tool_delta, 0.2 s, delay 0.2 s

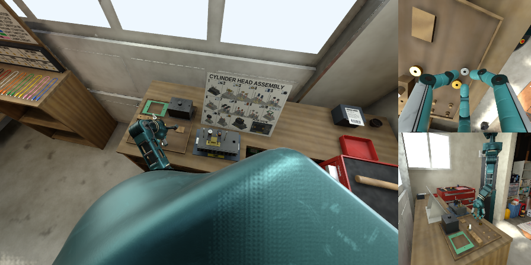R -201 732 351, 0 100 0, -38 0 -93, 26, tips 0 -22 153, 18 10 152, -18 11 152. Base. Head -39 61. Camera 1650, 0 88 48, 100 0 0

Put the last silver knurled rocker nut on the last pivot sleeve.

R500501532500500501501t500500500i500500500m500499500 B500500500
